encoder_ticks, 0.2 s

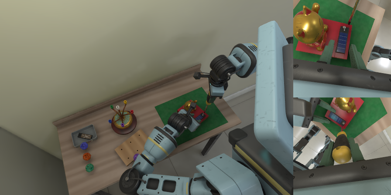R joints 124 8 -84 97 -81 96 -152, 422 36 1009, -1 -1 -100, 88 -47 -1, 33. L joints 66 53 -58 128 -112 56 -12, 410 99 853, 19 -65 -73, -96 -26 -2, 37. Torso joints 406. Base. Camera 86 445 1769, 51 -15 -84, -38 -92 -7
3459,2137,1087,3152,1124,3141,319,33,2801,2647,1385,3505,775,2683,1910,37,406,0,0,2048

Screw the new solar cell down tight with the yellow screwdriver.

3457,2139,1085,3153,1121,3139,319,15,2800,2644,1384,3503,771,2683,1911,37,406,0,0,2048
